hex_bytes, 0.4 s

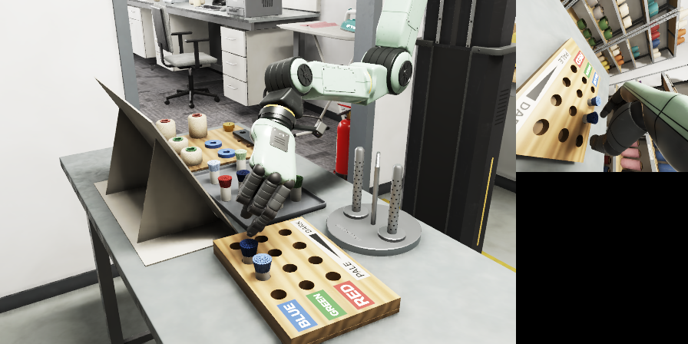R -21 407 748, -48 87 -11, 17 -3 -99, 26, tips 19 25 149, 20 88 150, 8 53 87, -13 49 79. Camera 504, -1 40 92, 100 2 0

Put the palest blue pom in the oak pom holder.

77A36E7D87D07EA7B8C518008008008008008008017FD815800800800
